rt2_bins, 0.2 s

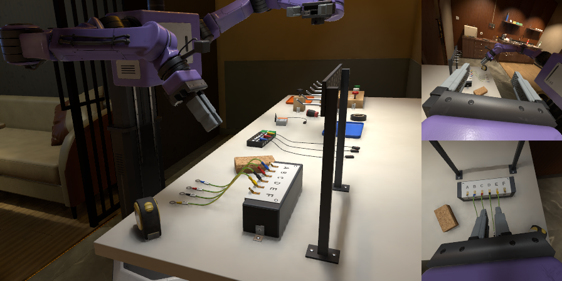R 528 -424 184, 61 6 -79, 18 -98 7, 18. L 564 94 425, -17 -98 -7, -99 17 2, 94. Camera 897 -1021 354, -51 81 -29, 85 52 -4

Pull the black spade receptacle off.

0 148 134 106 135 124 123 205 128 128 128 128 128 128 0
